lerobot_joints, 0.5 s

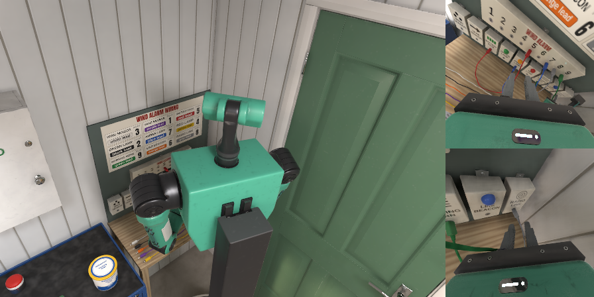R joints 18 9 -29 79 -30 -60 25, 696 -210 155, 73 -33 -60, 2 -86 51, 22. L joints 13 -6 -46 106 -41 -98 80, 538 14 312, 68 33 -66, 62 -74 27, 22. Torso joints 931. Base. Camera -586 339 1342, 72 -36 -59, -39 -92 9
{"right_j1.pos": 17.8, "right_j2.pos": 8.7, "right_j3.pos": -29.5, "right_j4.pos": 78.7, "right_j5.pos": -30.0, "right_j6.pos": -60.1, "right_j7.pos": 24.7, "right_grip.pos": 20, "left_j1.pos": 13.0, "left_j2.pos": -5.8, "left_j3.pos": -45.8, "left_j4.pos": 106.0, "left_j5.pos": -41.4, "left_j6.pos": -98.4, "left_j7.pos": 79.6, "left_grip.pos": 20, "t1.pos": 930.9, "forward.pos": 0.0, "left.pos": 0.0, "turn_left.pos": 0.0}

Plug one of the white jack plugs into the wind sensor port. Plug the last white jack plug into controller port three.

{"right_j1.pos": 13.4, "right_j2.pos": 3.0, "right_j3.pos": -24.3, "right_j4.pos": 82.2, "right_j5.pos": -39.8, "right_j6.pos": -69.6, "right_j7.pos": 40.4, "right_grip.pos": 20, "left_j1.pos": 1.6, "left_j2.pos": -5.4, "left_j3.pos": -38.3, "left_j4.pos": 112.2, "left_j5.pos": -53.5, "left_j6.pos": -100.6, "left_j7.pos": 85.3, "left_grip.pos": 20, "t1.pos": 930.9, "forward.pos": -0.3, "left.pos": 0.0, "turn_left.pos": 0.0}
